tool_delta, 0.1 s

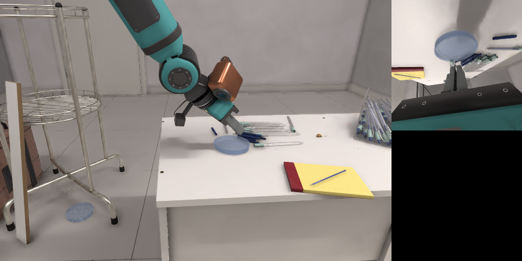R 109 254 615, 64 72 27, -39 0 92, 3. Camera 309, 0 39 92, 100 0 0

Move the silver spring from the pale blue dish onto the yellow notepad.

R471446509510500510502
